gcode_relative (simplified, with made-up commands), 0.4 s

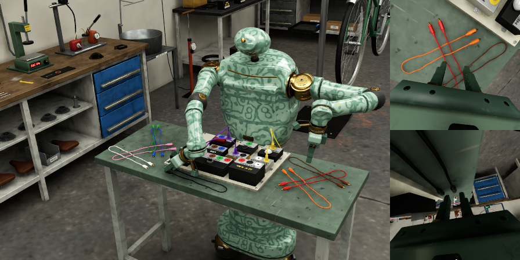R 609 -158 893, -3 -75 -66, 100 -5 0, 22. L 374 387 971, 5 -15 -99, -96 -28 -1, 40. Base. Camera 1938 888 1877, -75 -51 -43, -54 84 -5

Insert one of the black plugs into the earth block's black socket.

T1 G91 G1 X1.1 Y-1.9 Z-18.6
